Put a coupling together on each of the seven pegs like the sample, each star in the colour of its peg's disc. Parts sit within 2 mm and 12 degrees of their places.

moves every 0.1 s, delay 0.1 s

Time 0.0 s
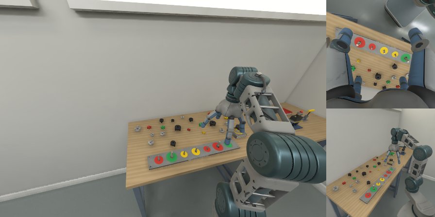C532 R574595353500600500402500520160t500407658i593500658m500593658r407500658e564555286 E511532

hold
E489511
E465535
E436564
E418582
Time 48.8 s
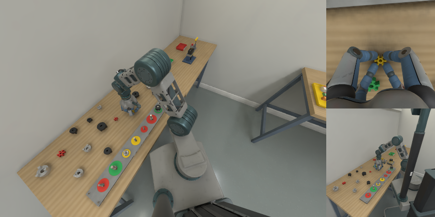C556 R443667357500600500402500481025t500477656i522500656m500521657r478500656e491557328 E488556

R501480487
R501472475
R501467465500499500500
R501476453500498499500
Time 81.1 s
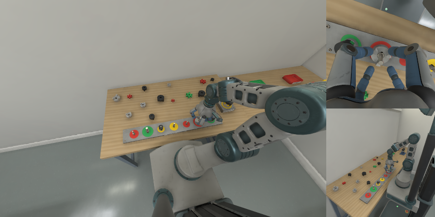C556 R559655336500600500404500528051t500465657i535500657m500535657r465500658e572546281 E488556

R482495533499488500500t500502500i497500500m500497500r503500500e492503530
R476500545500484500500t500505499i493500498m500493498r508500498e488507542
R473500551500481500500t500501501i499500501m500500501r500500501e485508547
R471500554501480500500t500505499i493500498m500493498r507500498e482509550
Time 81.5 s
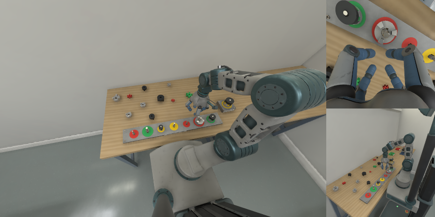C556 R551652352500600499400500508038t500471657i528500656m500528656r472500656e569547292 E488556

R471501555501480500500t500498500i503500501m500502501r497500501e481510548
R471500555501480500500t500498500i503500501e480515548
R470500556501479500500e479516546
R470500555501479500500
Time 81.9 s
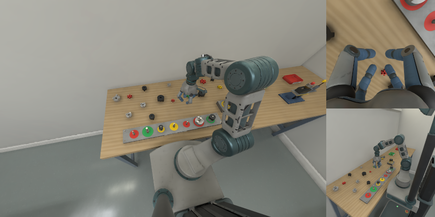C556 R539653375500600499402500478040t500470657i529500657m500529657r471500657e561553313 E488556

R471500555501480500500
R471500555501480500500
R471500555501480500500
R471501555501480500500
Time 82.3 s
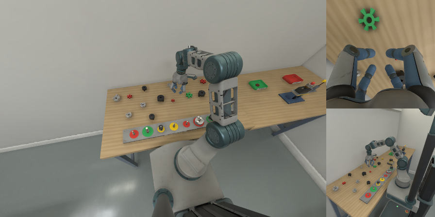C556 R528652396500600499412500453041t500469657i530500657m500530657r470500657e551560334 E488556

R471501554501480500500
R475500548501482500500
R479501539501486500500
R486504527501490501500
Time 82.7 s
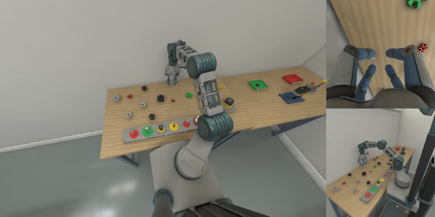C556 R515653420500600499430499428041t500469657i530500657m500530657r470500657e539571352 E488556

R491506517501494501500
R497504508
R499502502501499500500
hold
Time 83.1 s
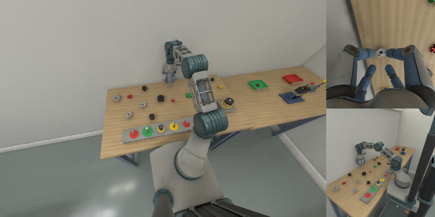C556 R512655426500600499436499423041t500469657i530500657m500530657r470500657e535577359 E488556

hold
R500507499
R500514499
R500519499e501508502
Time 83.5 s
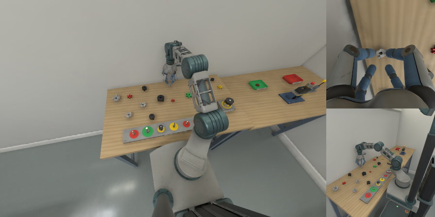C556 R512657426500600500437500423041t500469657i530500657m500530657r470500657e535577359 E488556

R500521499e501509502
R501518499501499500500e501508502
R501515499t500504500i496500500m500496500r504500500
R500510499500500500500
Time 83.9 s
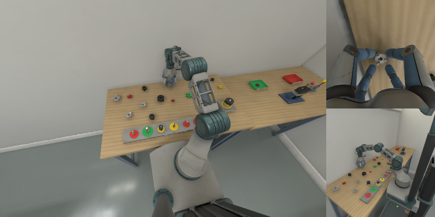C556 R512665426500600500437500422041t500469657i530500657m500530657r470500657e535581360 E488556

R500507500t500504500i496500500r504500500
Rt500504500i496500500m500496500r504500500
Rt500502500i498500500m500499500r501500500
Rt500502499i495500498m500496498r505500498
Rt500505498i491500497m500491497r509500497
